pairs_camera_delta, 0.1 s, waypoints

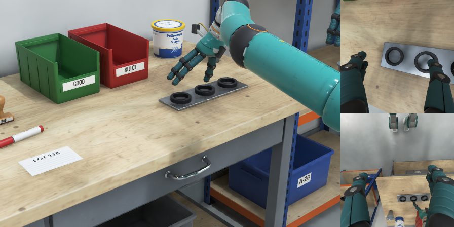R 439 -194 1368, -1 90 43, -77 26 -58, 126, tips 0 -75 146, 12 74 147, -12 74 147. L 58 -100 1589, -48 75 46, 65 -5 76, 126, tips 0 77 145, 12 -74 147, -12 -74 147. Camera 659, 1 -90 -43

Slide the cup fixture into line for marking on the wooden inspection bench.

R: position x=+0 y=+0 z=+0 | L: position x=+16 y=-54 z=-65 rotation rx=+0.0 ry=+0.0 rz=-0.1 thumb thumb_x=+0 thumb_y=-1 thumb_z=+1
